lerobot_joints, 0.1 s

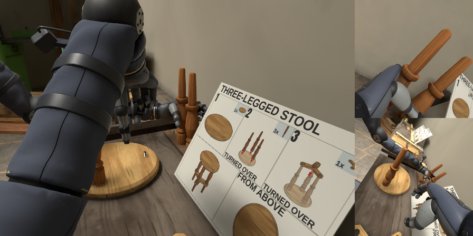R joints 23 44 -6 131 76 -96 -12, 404 -205 242, 0 0 -100, 50 87 0, 60, tips 15 9 124, 24 84 126, 6 84 125, -10 40 66, -22 39 60. L joints 31 -1 -9 54 100 -33 -18, 704 5 134, 21 -97 -12, -97 -19 -14, 96, tips 10 30 114, 21 -90 126, 4 -91 126, -12 -91 122, -27 -90 109. Torso joints 696. Base. Camera 260 -635 437, 47 80 -37, 86 -51 -2
{"right_j1.pos": 23.1, "right_j2.pos": 43.6, "right_j3.pos": -6.3, "right_j4.pos": 130.6, "right_j5.pos": 75.9, "right_j6.pos": -96.4, "right_j7.pos": -12.1, "right_grip.pos": 63, "right_thumb_x.pos": 15.1, "right_thumb_y.pos": 9.0, "right_thumb_z.pos": 124.3, "right_index_x.pos": 23.6, "right_index_y.pos": 84.5, "right_index_z.pos": 125.7, "right_middle_x.pos": 6.2, "right_middle_y.pos": 84.5, "right_middle_z.pos": 125.2, "right_ring_x.pos": -10.1, "right_ring_y.pos": 40.2, "right_ring_z.pos": 66.4, "right_little_x.pos": -21.5, "right_little_y.pos": 39.1, "right_little_z.pos": 59.7, "left_j1.pos": 31.4, "left_j2.pos": -0.7, "left_j3.pos": -9.4, "left_j4.pos": 54.1, "left_j5.pos": 99.7, "left_j6.pos": -33.4, "left_j7.pos": -17.7, "left_grip.pos": 100, "left_thumb_x.pos": 10.5, "left_thumb_y.pos": 30.2, "left_thumb_z.pos": 113.6, "left_index_x.pos": 21.2, "left_index_y.pos": -90.4, "left_index_z.pos": 125.5, "left_middle_x.pos": 4.0, "left_middle_y.pos": -90.7, "left_middle_z.pos": 125.5, "left_ring_x.pos": -12.2, "left_ring_y.pos": -90.9, "left_ring_z.pos": 122.0, "left_little_x.pos": -27.1, "left_little_y.pos": -90.1, "left_little_z.pos": 108.8, "t1.pos": 696.2, "forward.pos": 0.0, "left.pos": 0.0, "turn_left.pos": 0.0}

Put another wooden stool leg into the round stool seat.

{"right_j1.pos": 23.1, "right_j2.pos": 43.6, "right_j3.pos": -6.3, "right_j4.pos": 130.6, "right_j5.pos": 75.9, "right_j6.pos": -96.4, "right_j7.pos": -12.0, "right_grip.pos": 63, "right_thumb_x.pos": 15.3, "right_thumb_y.pos": 8.8, "right_thumb_z.pos": 124.3, "right_index_x.pos": 23.6, "right_index_y.pos": 84.7, "right_index_z.pos": 125.7, "right_middle_x.pos": 7.0, "right_middle_y.pos": 84.1, "right_middle_z.pos": 125.2, "right_ring_x.pos": -10.1, "right_ring_y.pos": 41.0, "right_ring_z.pos": 65.9, "right_little_x.pos": -20.5, "right_little_y.pos": 39.1, "right_little_z.pos": 59.6, "left_j1.pos": 31.4, "left_j2.pos": -0.7, "left_j3.pos": -9.5, "left_j4.pos": 54.1, "left_j5.pos": 99.6, "left_j6.pos": -33.4, "left_j7.pos": -17.6, "left_grip.pos": 99, "left_thumb_x.pos": 14.5, "left_thumb_y.pos": 31.1, "left_thumb_z.pos": 113.7, "left_index_x.pos": 21.2, "left_index_y.pos": -75.4, "left_index_z.pos": 125.5, "left_middle_x.pos": 4.0, "left_middle_y.pos": -75.7, "left_middle_z.pos": 125.5, "left_ring_x.pos": -12.2, "left_ring_y.pos": -75.9, "left_ring_z.pos": 122.0, "left_little_x.pos": -31.1, "left_little_y.pos": -91.2, "left_little_z.pos": 108.8, "t1.pos": 696.2, "forward.pos": 0.0, "left.pos": 0.0, "turn_left.pos": 0.0}
